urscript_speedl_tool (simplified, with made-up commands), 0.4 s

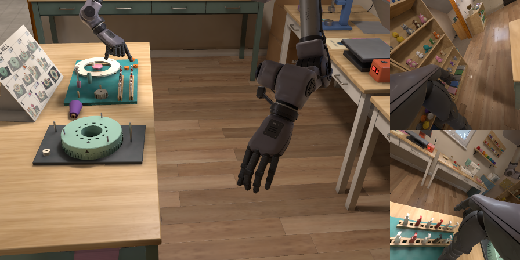R -320 770 1738, 5 100 1, 95 -5 -32, 72, tips 15 -12 123, 26 105 125, 5 44 74, -11 40 66, -27 38 59. L 166 620 779, 0 100 0, 61 0 79, 96, tips 15 12 123, 26 -105 124, 5 -106 125, -16 -106 122, -40 -102 103. Base. Camera 947, 2 55 84, 100 -3 0

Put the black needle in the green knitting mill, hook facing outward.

right: speedl(in_tool([-0.006, -0.002, 0.040, 0.00, -0.01, 0.00]), a=5)
right: rq_move(75)
right: set_thumb([0.000, 0.008, 0.002])
right: set_index([-0.001, -0.007, 0.003])
right: set_middle([0.000, 0.000, 0.000])
right: set_ring([0.000, 0.000, 0.000])
right: set_little([0.000, 0.000, 0.000])
left: speedl(in_tool([0.000, 0.000, 0.000, 0.00, 0.00, 0.00]), a=5)
left: rq_move(0)
left: set_thumb([0.000, 0.000, 0.000])
left: set_index([0.000, 0.000, 0.000])
left: set_middle([0.000, 0.000, 0.000])
left: set_ring([0.000, 0.000, 0.000])
left: set_little([0.000, 0.000, 0.000])
set_base([0.000, 0.000, 0.000])
